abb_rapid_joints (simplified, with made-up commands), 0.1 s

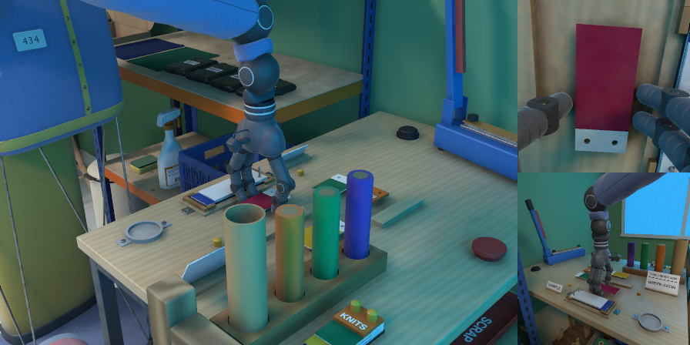R joints 109 10 -114 101 -66 14 5, 711 89 23, 0 -1 -100, -100 9 0, 62, tips 0 -43 177, 15 42 178, -15 42 178. Torso joints 630. Camera 1415 -709 603, -60 67 -44, 75 66 -2
MoveAbsJ [108.7,9.8,-114.2,101.1,-66.5,13.7,5.5], v10, fine, tool0;
g_MoveTo 62.0;
Set_thumb [0.0,-42.9,176.6];
Set_index [15.2,41.7,178.0];
Set_middle [-15.2,41.6,178.2];
Set_torso [629.7];

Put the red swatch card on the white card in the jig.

g_MoveTo 51.9;
Set_thumb [0.0,-37.9,176.6];
Set_index [15.2,36.8,178.0];
Set_middle [-15.2,36.6,178.2];
